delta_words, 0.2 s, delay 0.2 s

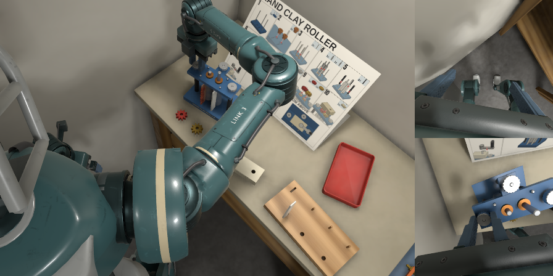R -7 822 658, 0 100 0, 72 0 -69, 27. L -349 959 378, 2 99 17, 99 1 -13, 110. Base. Camera 981, 3 89 45, 100 -3 0

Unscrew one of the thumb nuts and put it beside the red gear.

R near 1 ccw 53 close 6 L right 0 B500500500
